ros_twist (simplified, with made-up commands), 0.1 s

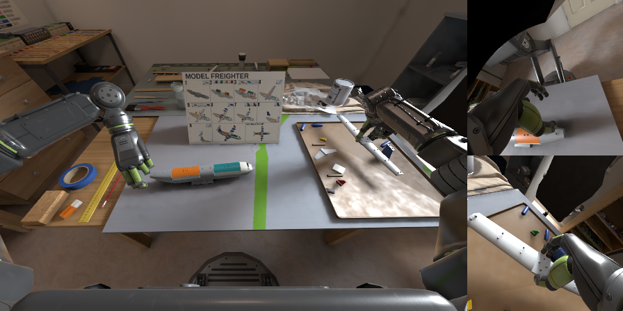R 580 -554 87, 0 -2 -100, 20 -98 2, 45, tips 15 16 124, 24 76 125, 7 76 125, -10 43 56, -22 41 51. L 364 285 136, -1 1 -100, 90 43 0, 55, tips 15 -11 124, 23 -82 125, 6 -82 125, -10 -41 66, -22 -39 60. Base. Head 0 49. Camera 100 -1 535, 65 0 -76, 0 -100 0

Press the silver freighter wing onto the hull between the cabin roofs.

right_twist: {linear: {x: 0.000, y: 0.000, z: 0.000}, angular: {x: 0.00, y: 0.00, z: 0.00}}
right_gripper: {position: 0.030}
right_thumb: {thumb_x: 0.000, thumb_y: 0.000, thumb_z: 0.000}
right_index: {index_x: 0.000, index_y: 0.000, index_z: 0.000}
right_middle: {middle_x: 0.000, middle_y: 0.000, middle_z: 0.000}
right_ring: {ring_x: 0.000, ring_y: 0.000, ring_z: 0.000}
right_little: {little_x: 0.000, little_y: 0.000, little_z: 0.000}
left_twist: {linear: {x: 0.000, y: 0.000, z: 0.000}, angular: {x: 0.00, y: 0.00, z: 0.00}}
left_gripper: {position: 0.056}
left_thumb: {thumb_x: 0.000, thumb_y: 0.000, thumb_z: 0.000}
left_index: {index_x: 0.000, index_y: 0.000, index_z: 0.000}
left_middle: {middle_x: 0.000, middle_y: 0.000, middle_z: 0.000}
left_ring: {ring_x: 0.000, ring_y: 0.000, ring_z: 0.000}
left_little: {little_x: 0.000, little_y: 0.000, little_z: 0.000}
cmd_vel: {linear: {x: 0.000, y: 0.000}, angular: {z: 0.00}}
head: {pan: 0.00, tilt: 0.00}
